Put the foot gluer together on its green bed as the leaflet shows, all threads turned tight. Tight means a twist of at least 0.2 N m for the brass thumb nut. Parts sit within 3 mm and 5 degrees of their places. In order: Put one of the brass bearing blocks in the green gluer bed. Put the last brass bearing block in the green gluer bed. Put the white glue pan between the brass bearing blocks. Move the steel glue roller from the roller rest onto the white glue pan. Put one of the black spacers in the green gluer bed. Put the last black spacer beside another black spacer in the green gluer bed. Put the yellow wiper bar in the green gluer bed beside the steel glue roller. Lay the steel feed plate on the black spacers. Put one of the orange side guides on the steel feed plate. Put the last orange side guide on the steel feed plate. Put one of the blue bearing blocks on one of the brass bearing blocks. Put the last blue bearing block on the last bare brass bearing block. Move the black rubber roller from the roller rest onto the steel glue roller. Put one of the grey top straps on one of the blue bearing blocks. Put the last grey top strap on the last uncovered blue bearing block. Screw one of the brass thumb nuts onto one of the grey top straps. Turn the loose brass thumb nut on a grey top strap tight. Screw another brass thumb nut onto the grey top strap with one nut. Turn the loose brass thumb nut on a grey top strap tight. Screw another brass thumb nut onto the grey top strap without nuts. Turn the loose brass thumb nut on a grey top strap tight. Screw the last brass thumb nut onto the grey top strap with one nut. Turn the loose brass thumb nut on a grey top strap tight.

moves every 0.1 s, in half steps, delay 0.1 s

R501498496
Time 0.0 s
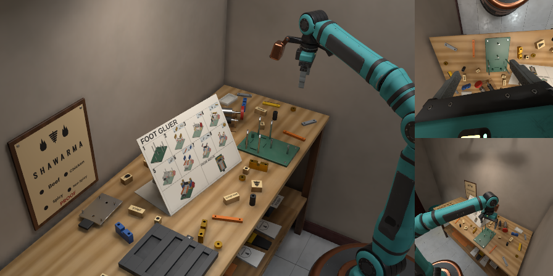C535 R598695625500600500464500407110

R501504496500498500500
R499516496500494500500
R493534489500488500500
R484552482500480500481
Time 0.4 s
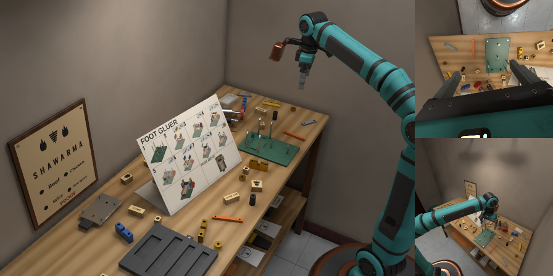C535 R597698625500600500466500406110

R468570465500466500500
R451584449500450500500
R434588434500436500500
R428584425500428502500
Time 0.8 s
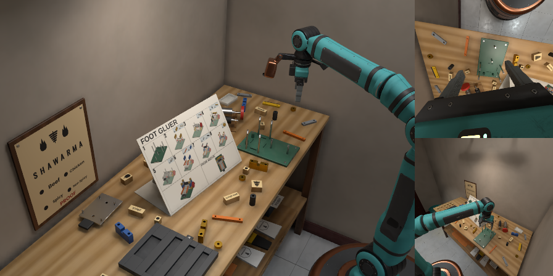C535 R591711619501600500489500401091

R424576423500424502500
R424568423500424502500
R424566425500422502500
R426568425500422502500
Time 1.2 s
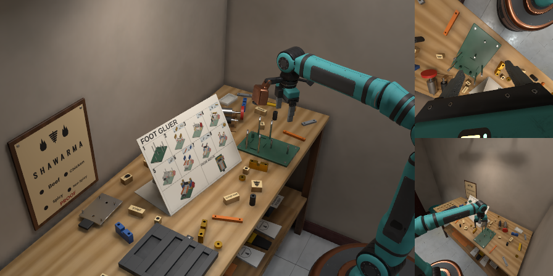C535 R577725605501600500536500407091

R426574425500422502500
R427584427500422500500
R432592434498428500500
R443596444498436502500
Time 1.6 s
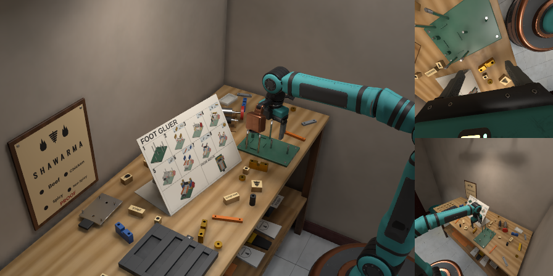C535 R564740592501600501576500435091

R459590458498450502500
R476576472500464502500
R488558484500478502500
R495540493500486502500
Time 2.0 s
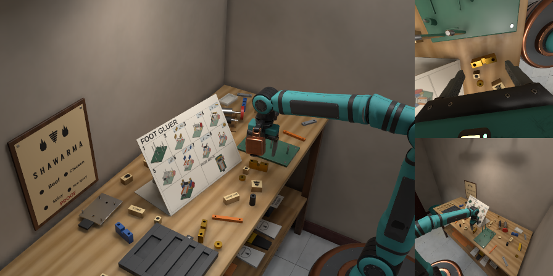C535 R556756585500600500592500461091

R498524498500492500500
R500510498
hold
hold
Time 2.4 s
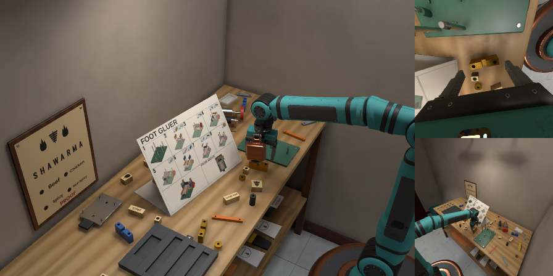C535 R556760585500600500594500465091

R502498500
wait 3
R502496498
hold
R502496498
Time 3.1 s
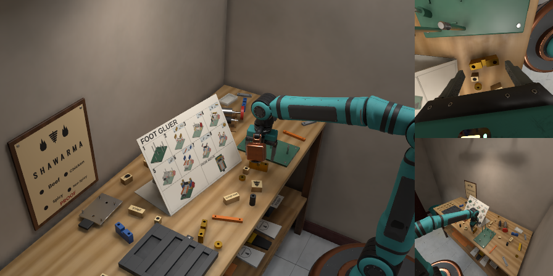C535 R556760585500600500594500465091

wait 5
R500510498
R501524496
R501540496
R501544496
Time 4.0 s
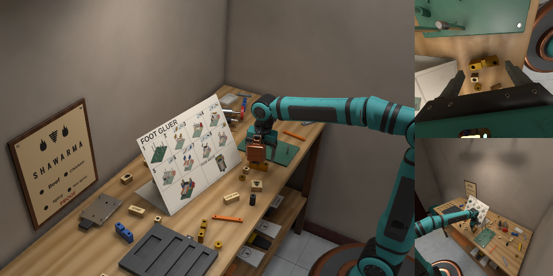C535 R556762585500600500594500465091

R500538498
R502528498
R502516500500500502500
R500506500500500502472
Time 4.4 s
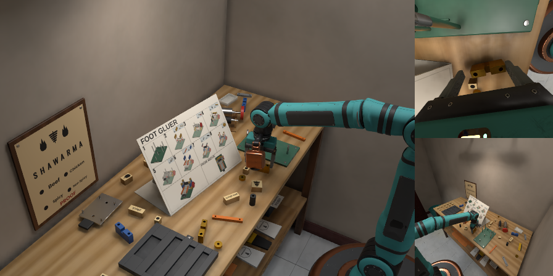C535 R556769584501600500594499465092

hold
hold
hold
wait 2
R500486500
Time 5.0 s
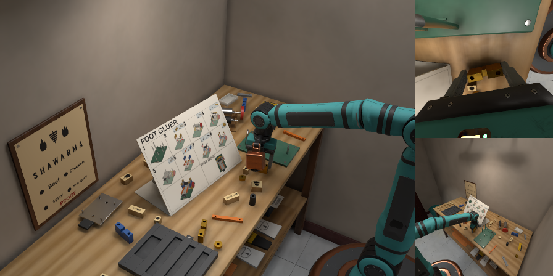C535 R556770584500600500594499465076

R502472498
R502448500
R502428502500502500500
R498404516500506500500
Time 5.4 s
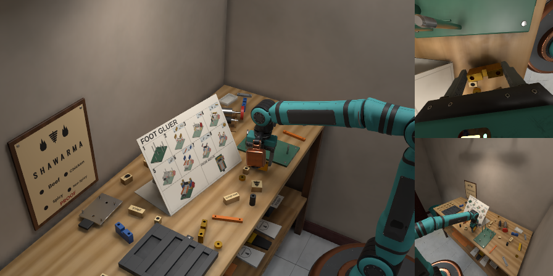C535 R556765584500600500594500465076

R493390537500510500500
R487386563500516500500
R483392580500520500500
R482412586500518500500
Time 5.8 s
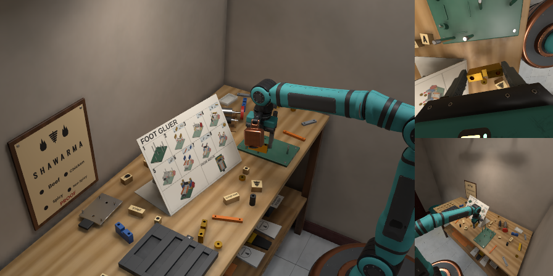C535 R554746592500600499591500458076

R483432580500516500500
R487462567502510500500
R489488549502508500500
R494510529
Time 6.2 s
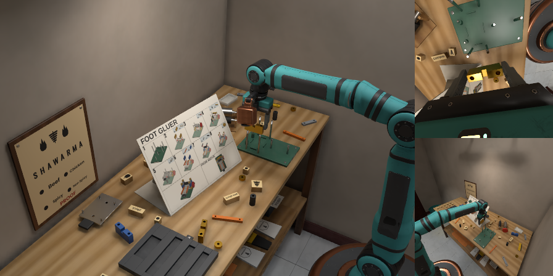C535 R551736607500600499587500450076

R498518512
R500512502
hold
hold
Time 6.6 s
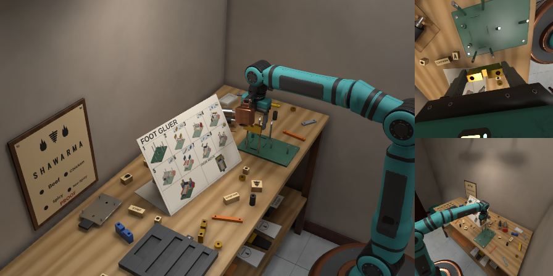C535 R551739609500600500586500449076

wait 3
R501496496
hold
hold
R503494496
hold
hold
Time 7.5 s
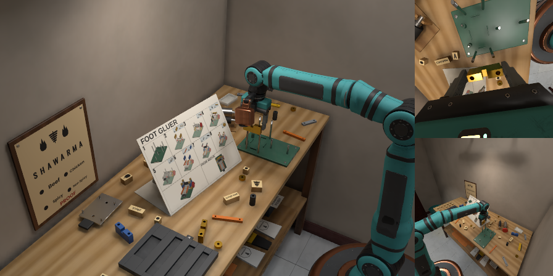C535 R550739609500600500586500449076

hold
R500496498
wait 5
R502496500
R505498505502502500500
R507500507504502499500
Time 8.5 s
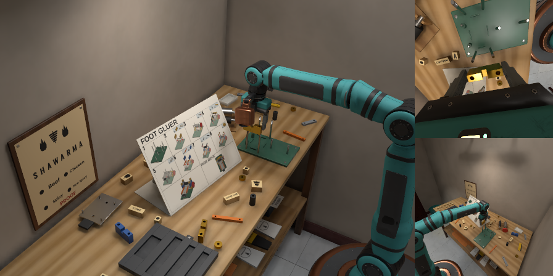C535 R550739609500600500586500449076

R507500509
R507500509505500497500
R507500509506500497500
R509502509506500497500
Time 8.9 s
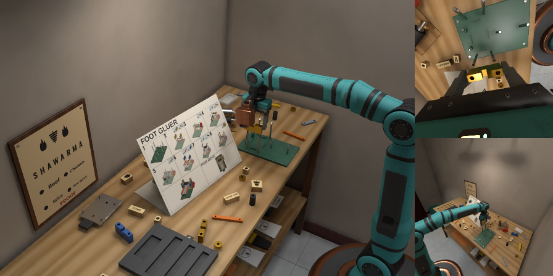C535 R552740611502600503586500448076

R509500509
R507502507504500499500
R504504503
R502508498
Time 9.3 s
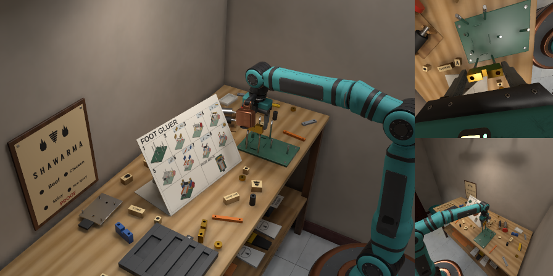C535 R553741613503600505586500448076

R500508498
R500508498
R500508498
R502508498
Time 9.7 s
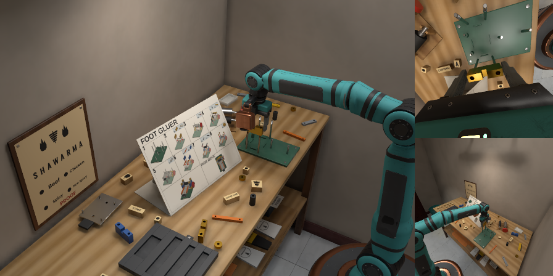C535 R553743613503600506586500448076

R502508498
R502508498
R500508498
R500508498
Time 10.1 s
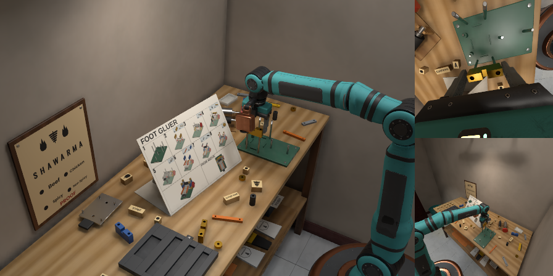C535 R553746613503600506586500448076

R501508496
R503506496
hold
hold
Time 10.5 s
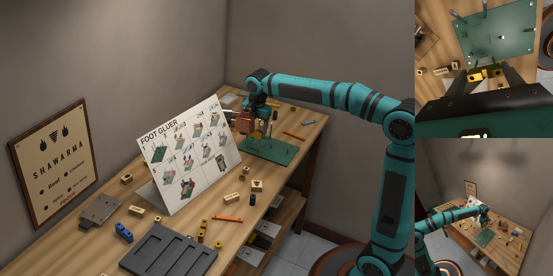C535 R553748613503600506586500448076

R500496498
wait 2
R502512498
R502530498
R502548498
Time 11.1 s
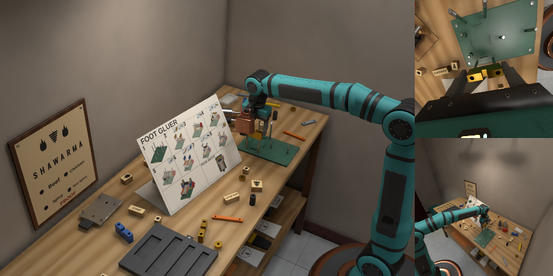C535 R553750613503600506586500448076

R500554498
R501558496
R500556498
R500548498
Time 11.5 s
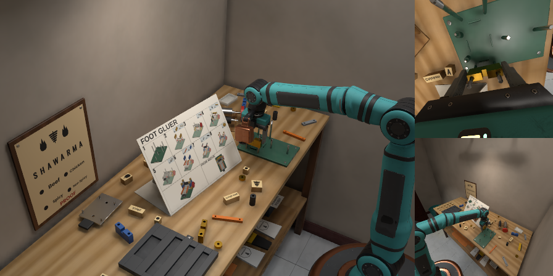C535 R553760613503600506586500448076

R500536498
R502520498
hold
hold
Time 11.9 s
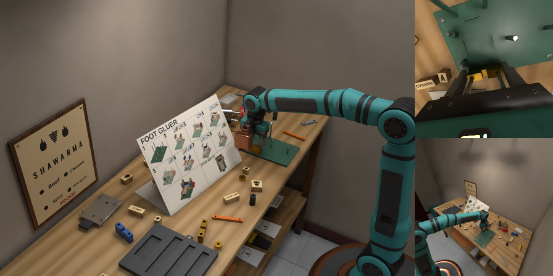C535 R553767613503600506586500448076

hold
R500498498500500500510
R500498498500500500509
hold
hold
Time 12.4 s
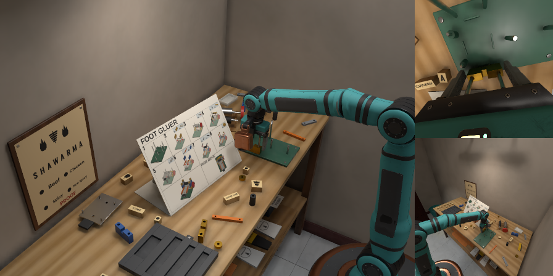C535 R553767613503600506586500448085

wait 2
R502486498
R502470498
R502446498
R500426498
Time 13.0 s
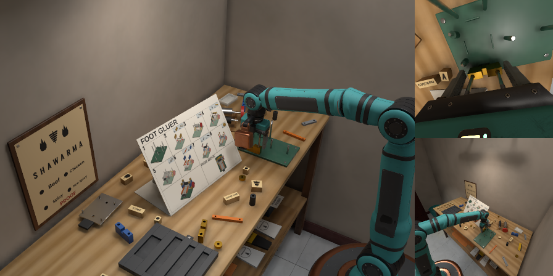C535 R553764613503600506586500448085

R501408496
R501400494
R501410482
R501426464500498500460
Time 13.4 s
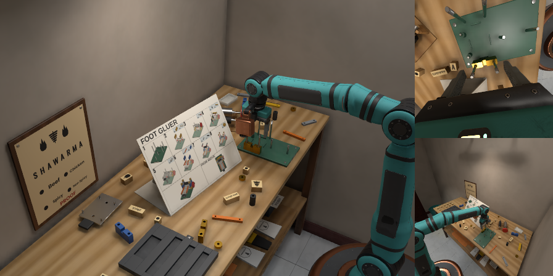C535 R553748613503600506586500448085

R500448427498496502460
R501464393498492502460
R503482365498490502475
R503494349498488502500
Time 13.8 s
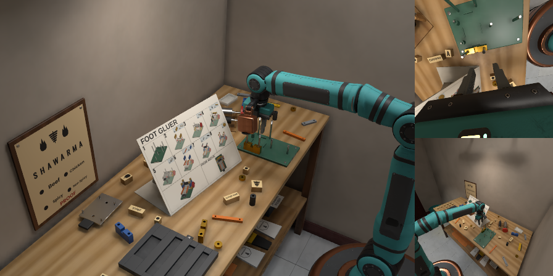C535 R553739599502600505587500451033

R502504343496486501500
R502510343496486501500
R501514345496484501500
R502514343496484501500
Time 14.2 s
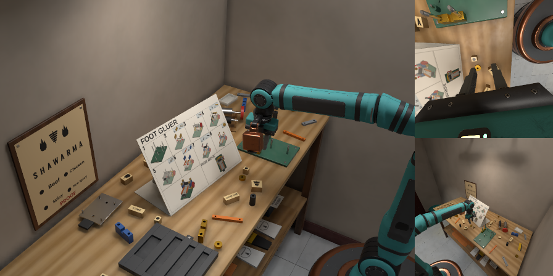C535 R553740571501600504591500459033

R502516343494486501500
R501516345494486501500
R500516353494488501500
R500514367496490501500
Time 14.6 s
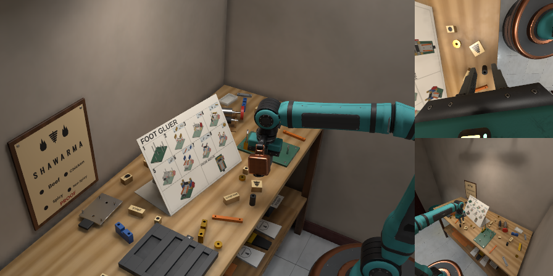C535 R553744540500600502595500468033

R501510391496492501500
R502508415
R502504440
R502502458498498500500
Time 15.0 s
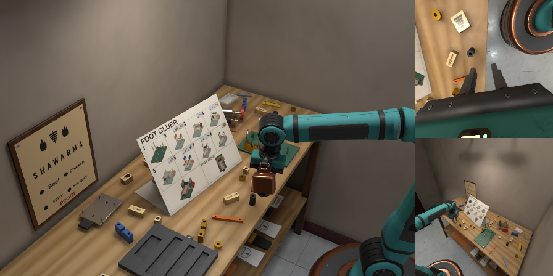C535 R553745525500600501596500471033

R501502478
R501500490
hold
hold
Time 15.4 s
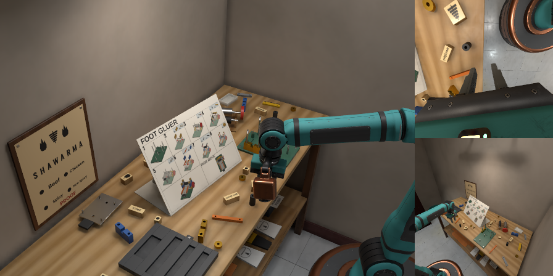C535 R553746520500600500596500472033

hold
hold
hold
R502500502
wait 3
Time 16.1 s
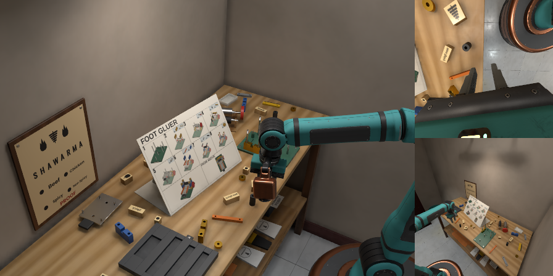C535 R553746521500600500596500472033

hold
B505505497
B515513491
B526523484
B534530479
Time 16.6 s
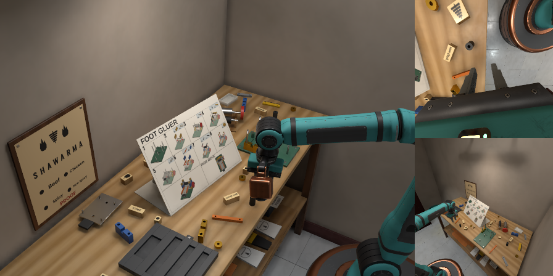C535 R547746522500600500595500470033

B541536476
B545539474
B546540472
B545538473
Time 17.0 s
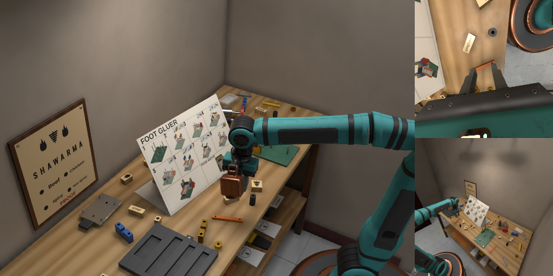C535 R527746523500600500593500463033

B541535475
B534530479
B525523485
B515514491
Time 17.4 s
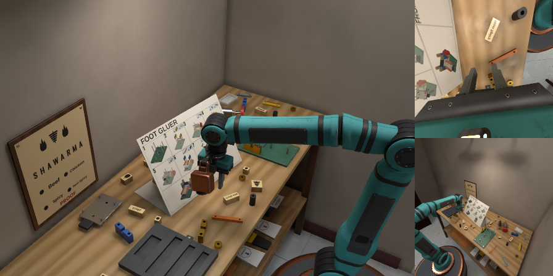C535 R508746526501600500590499457033

R504496501
hold
hold
hold
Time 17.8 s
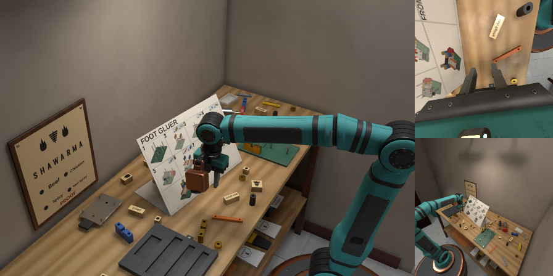C535 R506746527500600500590500456033

hold
hold
hold
R500500488
R497502475500498500500
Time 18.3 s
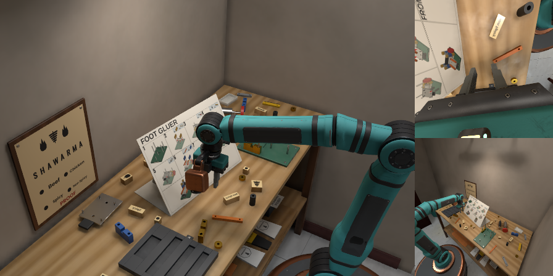C535 R506746527500600500590500456033

R494506457500494500500
R492506440500488500500
R488510415498480500500
R484516397498474500500
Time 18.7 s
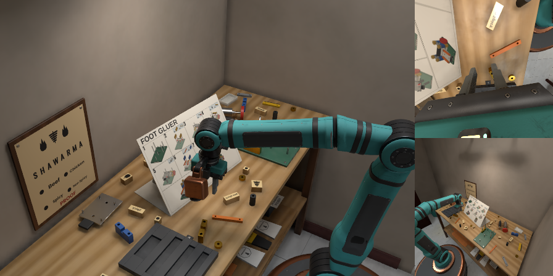C535 R504747519501600500592500460033

R482528395500474502500
R483538405500476502500
R489544432500480502500
R494544455498486500500
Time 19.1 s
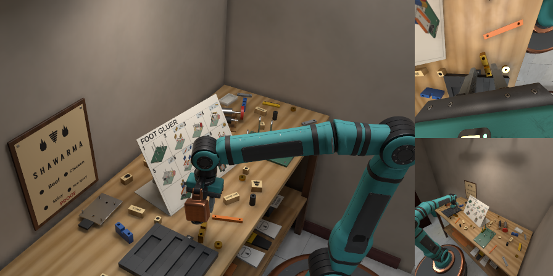C535 R501753501500600500597500475033

R499538478498490500500
R501530490
hold
R500506498
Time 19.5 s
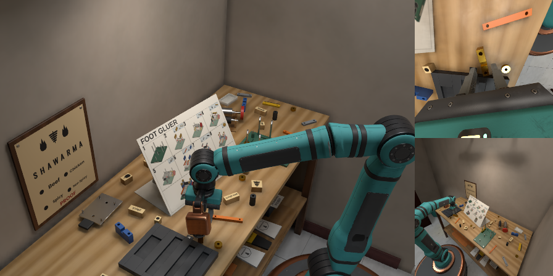C535 R501760497501600500598499481033

hold
hold
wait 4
R502510500
R502524500
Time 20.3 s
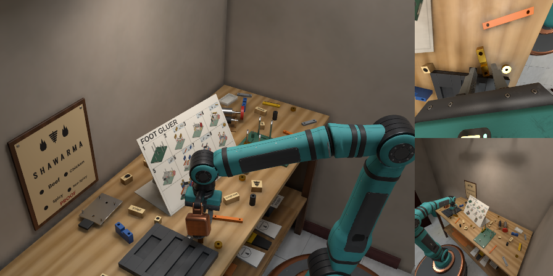C535 R500760497500600500598499481033

R502538500
R502542500502500502500
R502536500
R502526500
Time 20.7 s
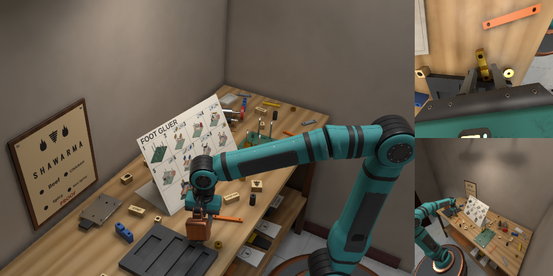C535 R500766497500600500598500481033

R502514500
hold
hold
R502498500500500500475
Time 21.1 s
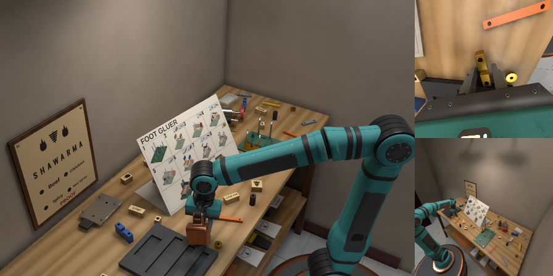C535 R500770497500600500598500481033

hold
hold
hold
hold
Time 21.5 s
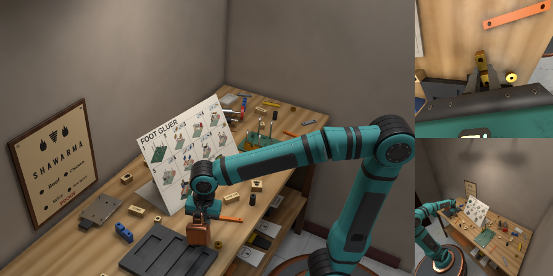C535 R500770497500600500598500481018

hold
R502486500
R502472500
R502450500
R506434503500502500500
R518426519500508500500
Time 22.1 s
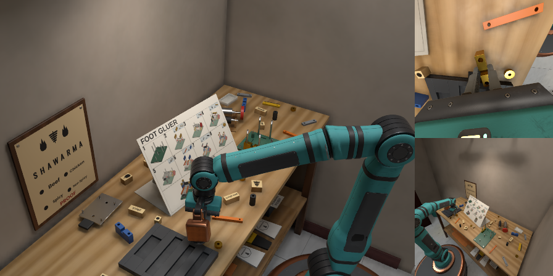C535 R500765497500600500598500481018

R533426537500514500500
R555434566500524500500
R574442589500532500500
R586452609500540500500
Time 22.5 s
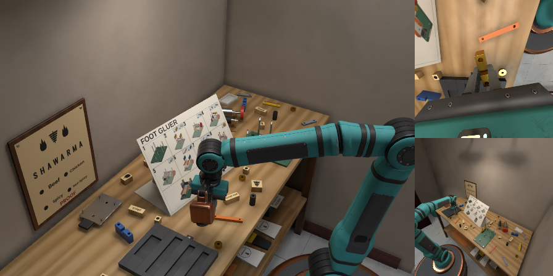C535 R509752507500600500595500468018

R589460617500544500500
R588468621502550500500
R586474623502552498500
R583476627502556498500
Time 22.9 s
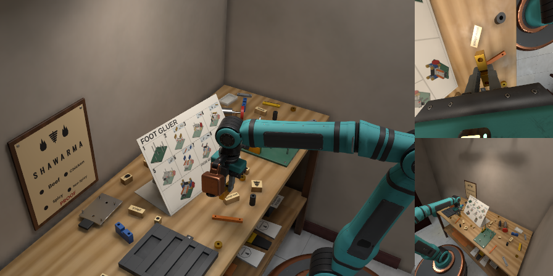C535 R522746526499600499584500445018

R581476630502558498500
R577476632502560498500
R574478634502562498500
R570478635502562498500
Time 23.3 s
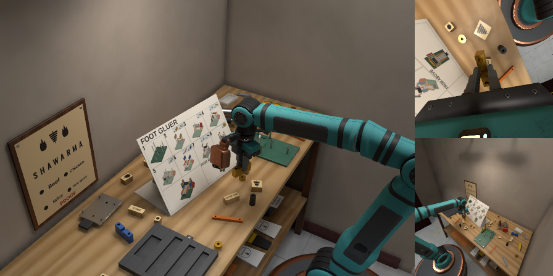C535 R536743549499600499559499419018

R568478637502564498500
R564476638502564498500
R559476641502562498500
R555478643502560498500
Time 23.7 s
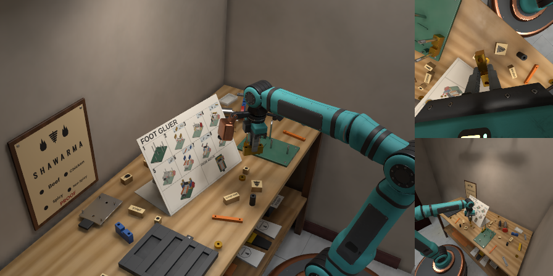C535 R548739574500600499522499403018

R553478645500558498500
R549478644500558498500
R546480646500554500500
R542484647502552498500
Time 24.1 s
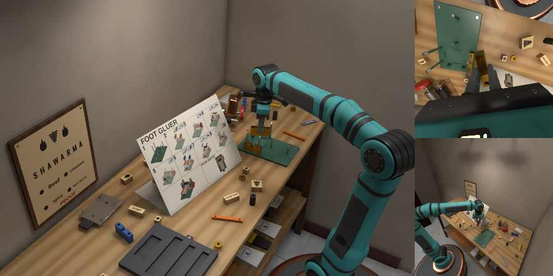C535 R556735600500600499486499401018

R538488647502546498500
R533496638502540498500
R527504623502534500500
R521514598502526500500
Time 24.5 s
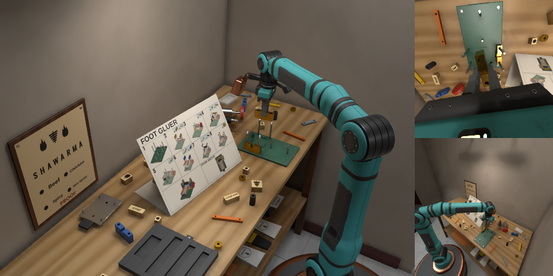C535 R563734625500600499459499409018

R514522571500518498500
R506526541500512498500
R503526521
R501514506502504500500
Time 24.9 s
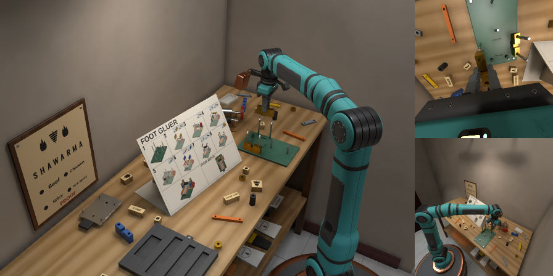C535 R565738638500600499449499414018

R500504500
hold
hold
hold
R500496498
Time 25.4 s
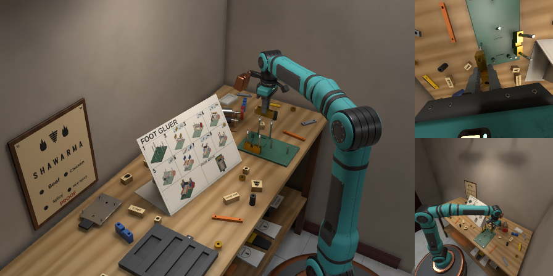C535 R565740638500600499448499415018

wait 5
R501496496
R503498494
R507498493
R509498491
R509498493
